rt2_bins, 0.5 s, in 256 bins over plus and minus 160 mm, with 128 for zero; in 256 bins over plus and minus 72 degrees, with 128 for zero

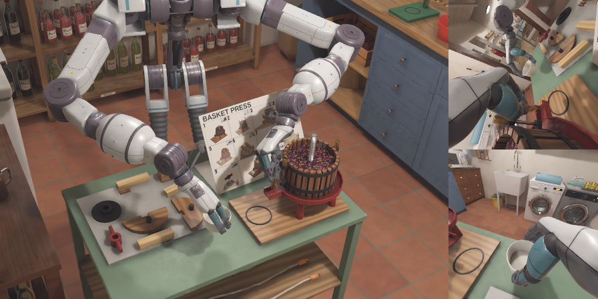R 830 -15 126, -12 37 -92, 96 28 -2, 80, tips 21 7 153, 30 108 155, 6 107 155. L 740 199 183, 48 10 -87, -45 88 -14, 0, tips 23 -50 153, 26 -67 154, 8 -56 79. Base. Camera 2112 -333 1449, -76 20 -62, 23 97 3

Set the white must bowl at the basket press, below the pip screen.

0 155 186 91 128 127 153 115 128 128 128 128 128 128 128 128 128 128 128 128 128 128 128 255 128 128 128 128 128 128 128 128 128 128 128 128
